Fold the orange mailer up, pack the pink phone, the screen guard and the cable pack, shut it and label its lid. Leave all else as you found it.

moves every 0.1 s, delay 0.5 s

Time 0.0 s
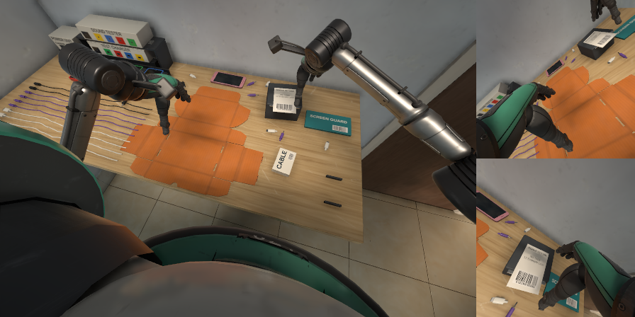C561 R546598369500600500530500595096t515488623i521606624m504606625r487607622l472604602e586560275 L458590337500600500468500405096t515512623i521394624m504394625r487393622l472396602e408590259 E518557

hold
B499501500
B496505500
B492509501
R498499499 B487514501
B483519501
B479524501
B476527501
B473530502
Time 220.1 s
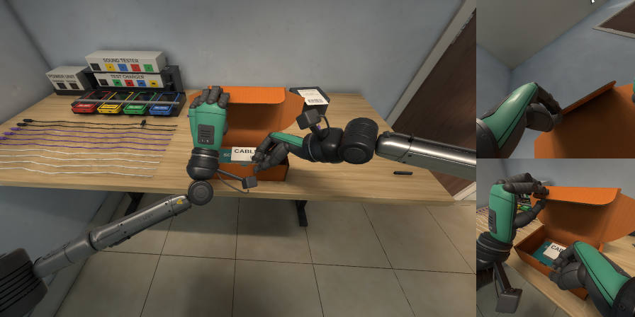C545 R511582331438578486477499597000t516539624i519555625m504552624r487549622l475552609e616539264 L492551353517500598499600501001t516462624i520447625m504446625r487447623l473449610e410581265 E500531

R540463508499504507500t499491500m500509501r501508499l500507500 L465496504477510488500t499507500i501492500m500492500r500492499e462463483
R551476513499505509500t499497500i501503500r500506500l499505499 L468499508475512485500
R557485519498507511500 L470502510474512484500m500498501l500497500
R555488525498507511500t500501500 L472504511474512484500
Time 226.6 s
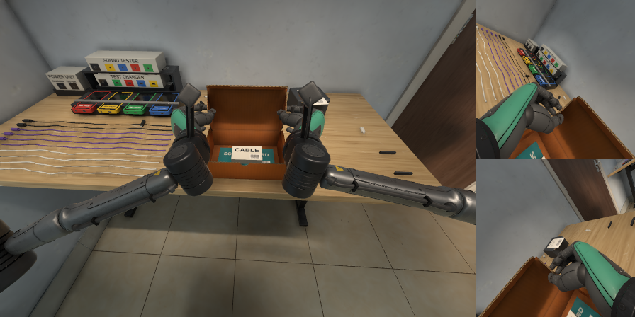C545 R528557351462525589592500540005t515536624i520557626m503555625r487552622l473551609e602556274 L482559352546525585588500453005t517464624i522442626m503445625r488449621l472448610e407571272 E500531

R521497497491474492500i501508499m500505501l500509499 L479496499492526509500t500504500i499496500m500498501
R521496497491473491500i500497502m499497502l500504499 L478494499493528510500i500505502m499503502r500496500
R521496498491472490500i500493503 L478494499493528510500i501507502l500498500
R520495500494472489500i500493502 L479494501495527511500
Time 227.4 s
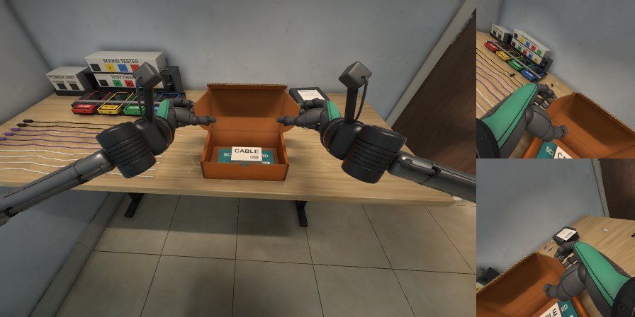C545 R532557349434543561567499574058t515513624i521588623m505585625r487580622l472582609e618548256 L478559350571543556561501421056t515487625i520414624m504417625r487419621l473418609e388558261 E500531

R512496509506476489500 L489496509506523511500
R509496510507476489500 L492496510508524511500
R505495512509475488500 L496495512510525511500
R500495516512475488500 L501494516513525512500
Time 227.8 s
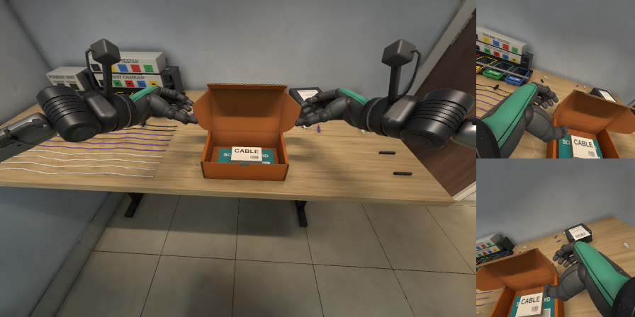C545 R539556348423557530533495594053t515513624i521581625m504581625r487581622l472583609e624539247 L471558349579556524526505404052t515487624i521419626m504420626r487419622l473417609e379546254 E500531

R494494521514476488500 L508494521516524512500
R492495521513480489500 L510495520515519510500e523502530
R495497512509489494500 L507497511508510505500
R498498503504497498500 L502499503503503502500
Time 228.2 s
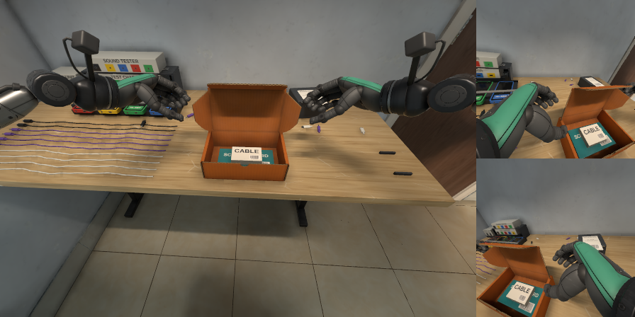C545 R544554351426566509498484599053t515513624i521580625m504581625r487581622l472583609e623538250 L466557353575567503491515402052t515487624i521420626m504420626r487419622l473417609e381544257 E500531

R500499498
hold
hold
R486501503498500500500 L513500502499500500500
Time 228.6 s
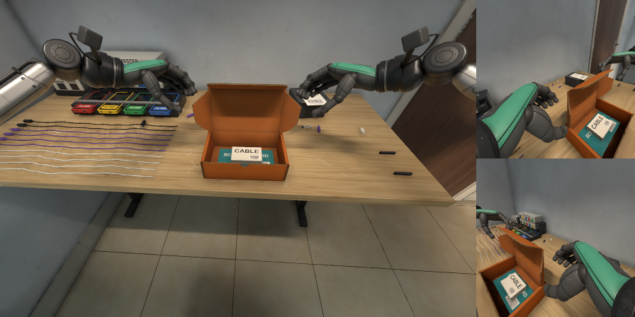C545 R543553358437577499463471588053t515513624i521580625m504581625r487581622l472583609e616542262 L467554360563577494456529415052t515487624i521420626m504420626r487419622l473417609e390547270 E500531

R473500504 L527500503498500500500
R468499504498501500500 L533499503498501500500
R472499503499501500500e491496512 L529500501
R475499501500498500500 L524499499500503500500
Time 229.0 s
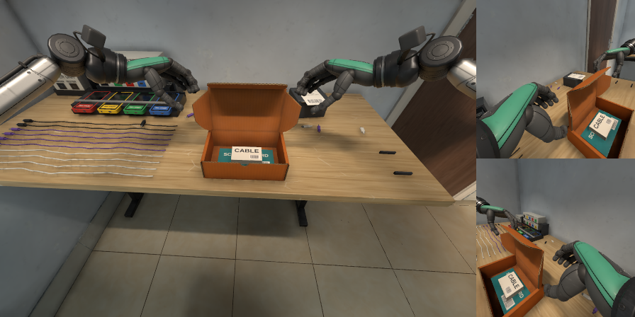C545 R543552359438578500460469586053t515513624i521580625m504581625r487581622l472583609e615542264 L468554361562579495453531417052t515487624i521420626m504420626r487419622l473417609e391546271 E500531

R480500499501494500500t500502500 L519500497501506500500t500498500
R487501497503489500500 L513502496503511500500t500497500
R493501495504484500500t500503500 L508502494504515499500
R495501493506482500500t501504500 L505501492506517499500t501496500i501500499
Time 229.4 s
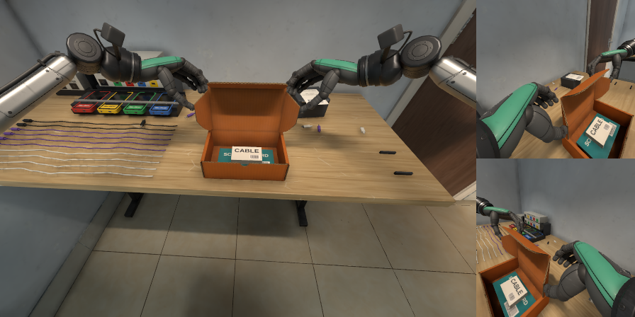C545 R536552360438579498460471587053t515513624i521580625m504581625r487581622l472583609e612542268 L475554362561579493453529417052t515487624i521420626m504420626r487419622l473417609e395546275 E500531

R495502490508483501500 L504502490508517499500t501496500
R496504485512488502500t501505500i500499500 L502504485512512498500
R498506480516493503500 L500507480516507496500t501495500i501501500e485514484
R499508477518496503500i500499500 L498508477518504495500t500495500
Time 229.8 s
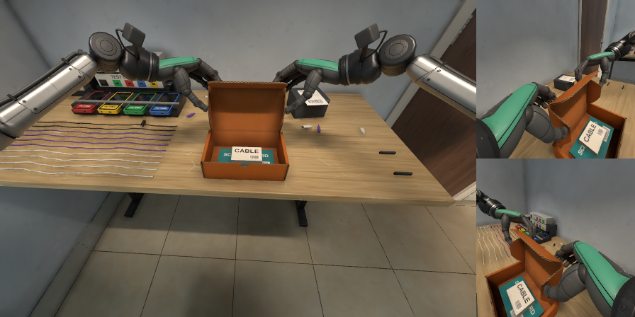C545 R526552360439579495455471585055t515511624i521581625m504581625r487581622l472583609e608543272 L484554361561579489448529420054t515489624i521419626m504420626r487419622l473417609e400547279 E500531

R499509477518496503500t500505500 L498509478518504495500t500495500
R499511479518495504500i500498500e513513477 L499512480517505495500
R500514480516493505500e509514480 L498515481516507495500i500503501
R502514482514490502500 L496515483513510497500
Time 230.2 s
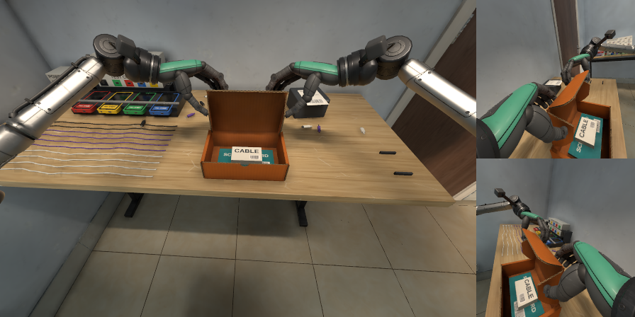C545 R524553357440579488437463568055t515511624i521581625m504581625r487581622l472583609e606547273 L486555357558579483431537438054t515489624i521419625m504420626r487419622l473417609e403551280 E500531

R505513485511487499500i500497500 L494514485510512500500
R507510488506487493500 L492511488507513506500t499497500i499505500
R508508490502488488500i501496500 L492508490503512512500
R505505491499491484500t500501500 L495504492501509516500t500499500i499505499
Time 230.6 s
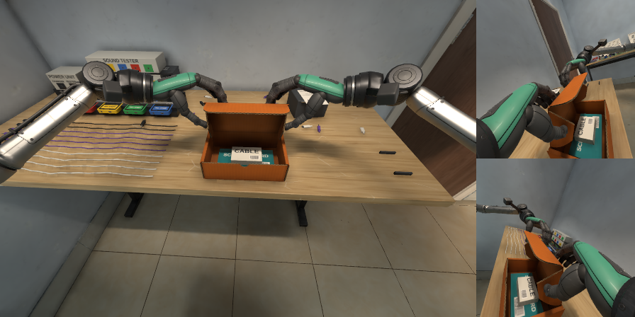C545 R524556349437578505435444552053t515513624i521582625m504581625r487581622l472583609e612553264 L485558349563577499431556454053t516487625i522418625m504420626r487419622l473417609e395558271 E500531

R502505492498494482500t500498500 L497505492500505518500t500502500i500504499
R500509490498497484500t500497500 L499510490499503516500t500503500
R500515488498498487500 L499515488499502513500
R500521488499499492500 L499521488499501508500e494497496
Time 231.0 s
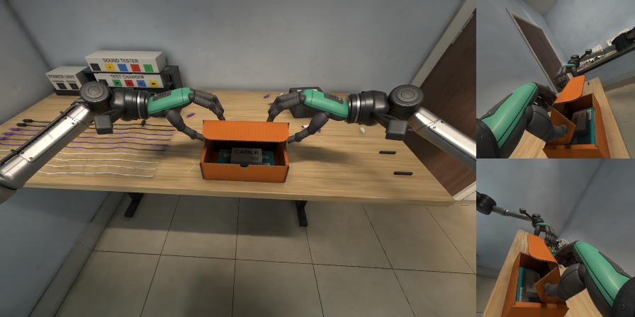C545 R525562342435575509430435531052t515514624i521581625m504581625r487581622l472583609e613556260 L483564343566575504428564475052t515486625i521417626m504420626r487419622l473417609e395563267 E500531

R500522490i500499500 L499522490
R500515493 L500516494i501502500
hold
R500500500i499500499 L500500499500501501500i501500500
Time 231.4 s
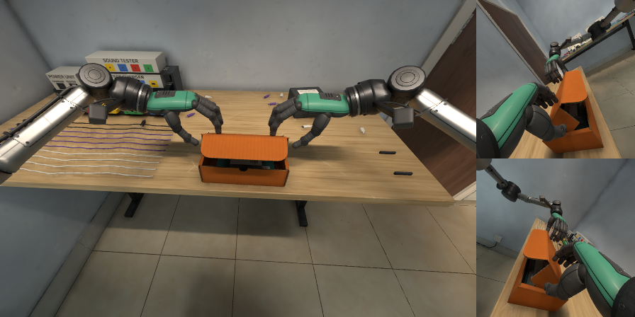C545 R528566337455589502413456522050t515515624i521579626m504581625r487581622l472583609e612552264 L481568338545589498412544485050t515485625i520420625m504420626r487419622l473417609e395557270 E500531

Ri499501500
Ri500502500
L500500500i500500501
hold
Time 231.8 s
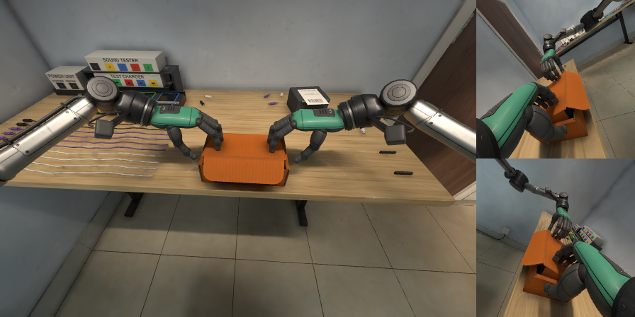C545 R528574333461592501410462522051t515514624i521579626m504581625r487581622l472583609e614552261 L480576334539592497409538486050t515486625i521422625m504420626r487419622l473417609e393557268 E500531

Li500499501
R500498500 Li500499500
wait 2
R500500499
Li500499500
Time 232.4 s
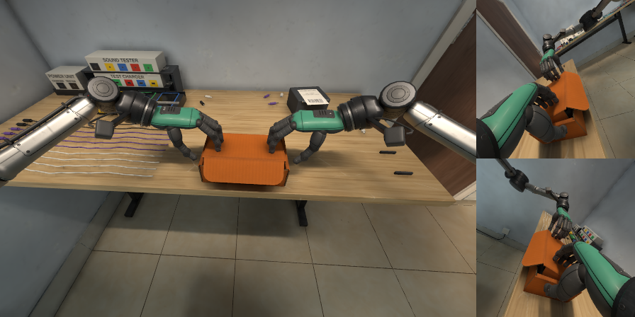C545 R528574333461592501410462522052t515514624i521580625m504581625r487581622l472583609e614552261 L480576334538592497408537486051t515486625i521421626m504420626r487419622l473417609e393557268 E500531

R502492503498500497500t500494500i500505500m500505500r500506500l500506500 L499492504499500503500
R506477510496499493500t500491500i500508500m500508500r500509500l500508500e492486517 L495476511497501507500i500499499
R509466516494498490500e487479526 L493464516495501511500
R510463518494498489500 L493460517494500512500
R508470524497498488500 L497465513494494512500
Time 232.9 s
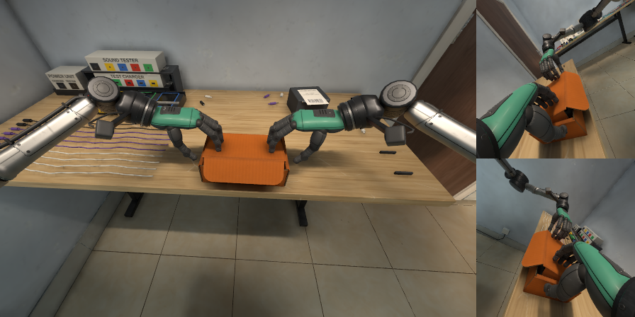C545 R528574333461592501410462522052t515514624i521580625m504581625r487581622l472583609e614552261 L480576334538592497408537487051t515486625i521420626m504420626r487419622l473417609e393557268 E500531

R505479535503497486500 L502471507494484512500i500500501
R500492544509495485500 L506480500495477511500
R496503549514494486500 L509486496496474509500
R486513546515494488500 L510489495497473508500i500501500e495483498
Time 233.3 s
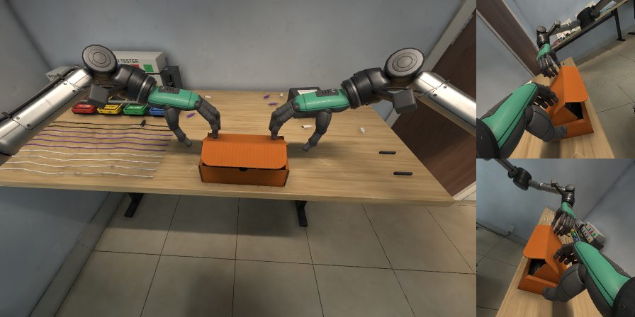C545 R531564337471596494406473522067t515506624i521588625m504588625r487589622l472591609e611548267 L477566339527596491405526486052t515486625i521419625m504420626r487419622l473417609e396552274 E500531

R472521535512495491500 L511490495497473508500e498482500
R459524521508497494500 L512491494497473508500e502482503
R452527508 L512493494497473508500
R460521501 L512492494497473508500
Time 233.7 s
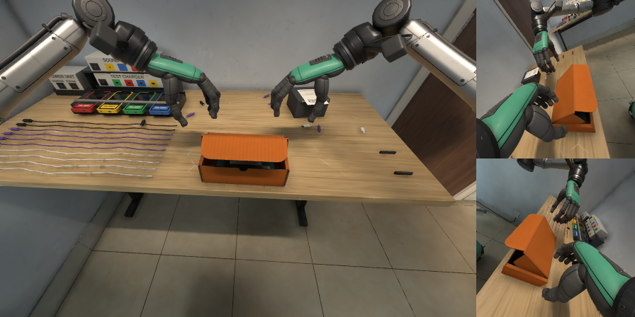C545 R533557350488599497402488517068t515505624i521588625m504589625r487589622l472591609e599540281 L478556341515598488406510466052t515486625i521419626m504420626r487419622l473417609e399542280 E500531

R479511499502500500500 L514492494497473508500
R494502500 L517492494497473508500
L521493494497473508500
L531497494497477507500
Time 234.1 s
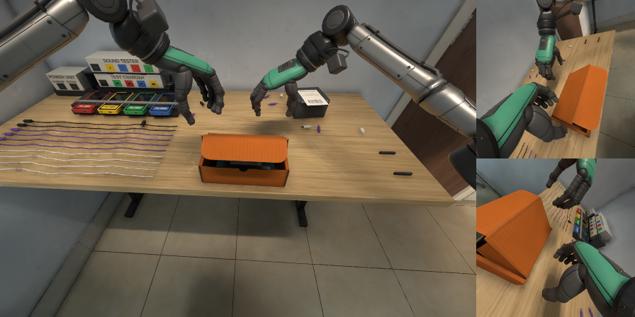C545 R523564366501599512400500510068t515505624i521588625m504589625r487589622l472591609e585538290 L482553339507599488426497433052t515486625i521420626m504420626r487419622l473417609e399536280 E500531

L545503495498485505500e544485519
Re502498500 L542505497499493502500
L523502498
hold
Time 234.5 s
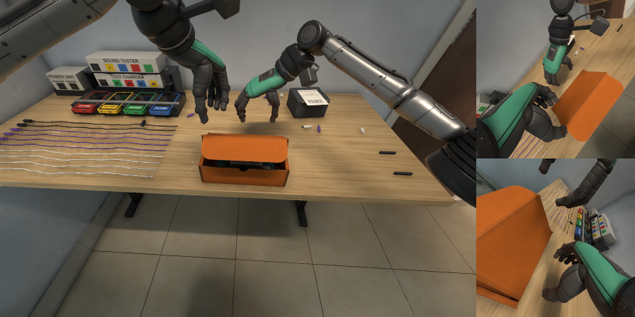C545 R513570366502599514400501510068t515505624i521588625m504589625r487589622l472591609e580540292 L488549337500599486463487408052t515486625i521420626m504420626r487419622l473417609e405529285 E500531

L499499499500500500500
hold
hold
hold
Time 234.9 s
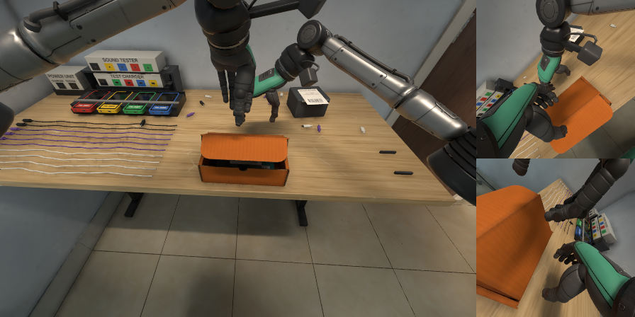C545 R513570366502599514400500510068t515505624i521588625m504589625r487589622l472591609e580540291 L502550335497598483481483403052t515486625i521420626m504420626r487419622l473417609e421522292 E500531

hold
R500500499 L499500499
hold
hold
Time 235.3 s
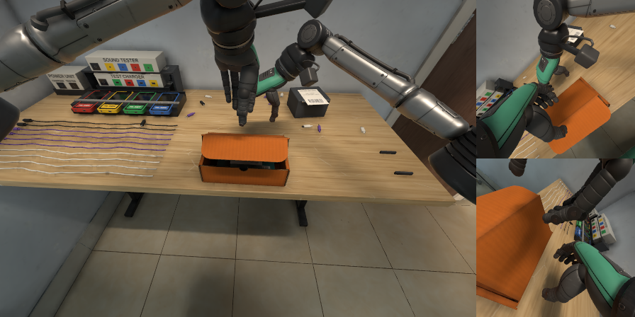C545 R513569366502599514400500510068t515505624i521588625m504589625r487589622l472591609e580539291 L503550335497598483482483403052t515486625i521420626m504420626r487419622l473417609e423522292 E500531

hold
R500509496 L499510495505500499500
R500517492500502500500 L498520491511501498500
R500521491 L497526488513501498500
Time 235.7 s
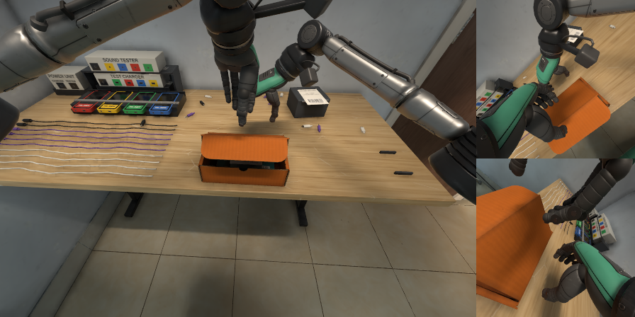C545 R513570366502599514400500510068t515505624i521588625m504589625r487589622l472591609e580540291 L503550335497598483482483403052t515486625i521420626m504420626r487419622l473417609e423522292 E500531

R500518493 L497524488513501497500
R500517494 L498522490514501497500
R500515495 L498518494515501497500
R500510497 L499514501513501498500
L500511507510501498500
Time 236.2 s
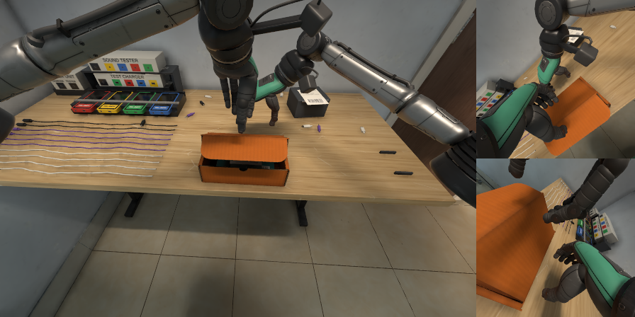C545 R513573364502599514401500511068t515505624i521588625m504589625r487589622l472591609e582542290 L503554333498599490481490402052t515486625i521420626m504420626r487419622l473417609e419525291 E500531

L500512511508500498500
L500514512506500499500
Ri501500500 L500514513e500504500
R500501499500500500500 L500514513501500500500t500496500
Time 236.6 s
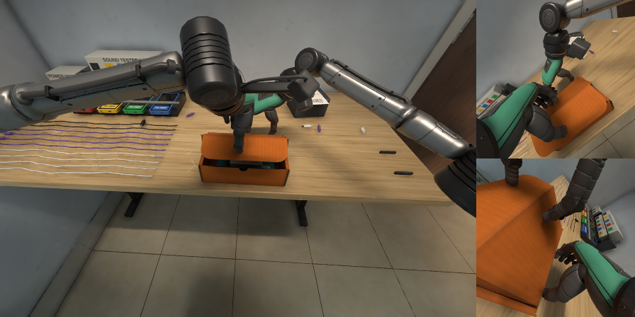C545 R513581362502599514401500512068t515505624i521588625m504589625r487589622l472591609e584546289 L502563330502599511480511403052t515487625i521420626m504420626r487419622l473417609e412530288 E500531

L500515507506500499500
L499517498509500498500t499493500
L499513493502500499500t499491500
L499509492493499501500t499495500i500502500m500501500r500502500l500502500
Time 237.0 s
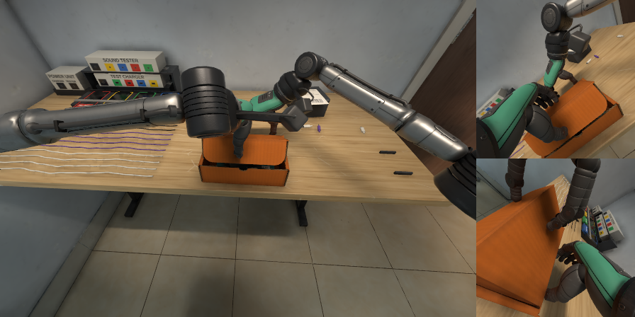C545 R513581362502599514401500512069t515505624i520589625m504589625r487589622l472591609e585546288 L502568334505597522479523405055t515490625i521420626m504420626r487419622l473417609e410534288 E500531

L500505495492499502500t500492499i500507499m500506499r500507500l500506500
Ri502500500 Lt500493500
Rt501500500 Li500507500
Li500505500m501506500r500502500
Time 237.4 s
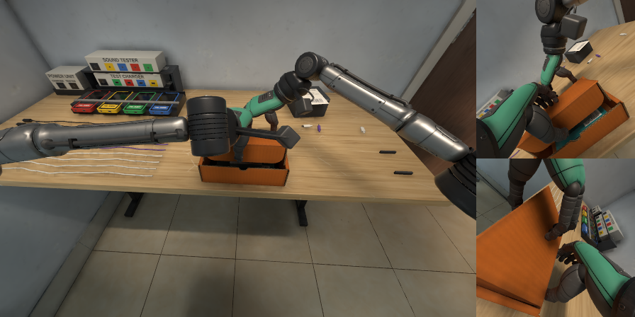C545 R513581362501599514401500512069t514505624i520589625m504589625r487589622l472591609e585546288 L503574336507595529479530407056t515491625i521419626m504419626r487419622l473417609e409537287 E500531

Ri501500501 L500502499498500501500m501505500
L500501499495500502500t500495500i500501500m501502500r500497500l500497501
L500499499491500502500t500502500i500494500m500496500r500489500l500490500
Ri501499500 L500497500489501502500t500507500i500490500m500492500r500486500l500485498
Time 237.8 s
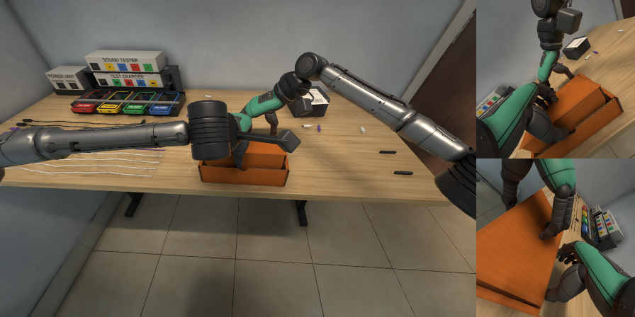C545 R513581362501599514401500512069t515505624i521589625m504589625r487589622l472591609e585546288 L502575334505597524480524405059t515491624i521418625m503416626r487423622l473421609e409537287 E500531

L500497500489501502500t499507500i499491500m500492500r500487500l500488498
L500499499490500502500i499493500e505493503
Ri501499500 L500502497491500502500i500498500m500498500
L500506496492500502500
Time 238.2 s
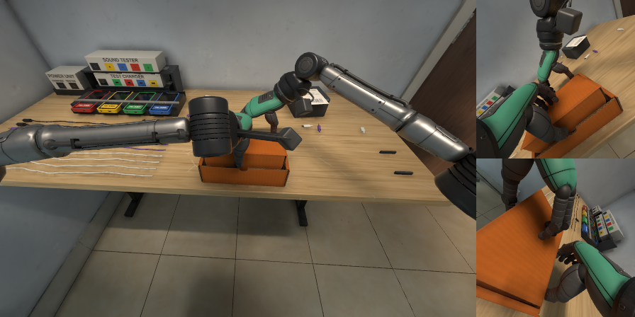C545 R513581362501599514401500512069t515505624i521590626m504589625r487589622l472591609e585546288 L502575334504598521480521404059t515491625i521418625m504416626r487423622l472421610e410537287 E500531

L500509496494500501500t500499500
L499511497i500501500m501503500
L499511497
Lm501504500
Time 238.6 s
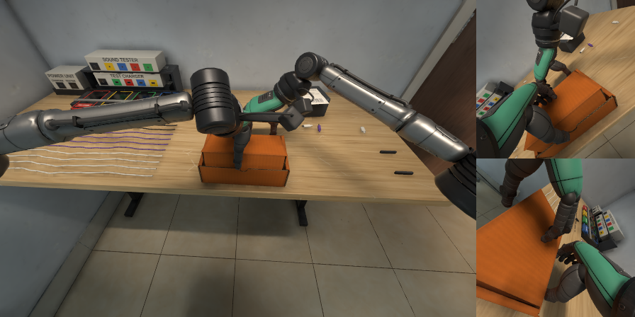C545 R513581362501599514401500512069t515505624i521589626m504589625r487589622l472591609e585546288 L502574333501600507479507402076t515498625i521408626m504407625r487409622l472407608e412535288 E500531

Ri500499499 L500505498m500505501
Lm500506501
Lm500506501
Lm500507501
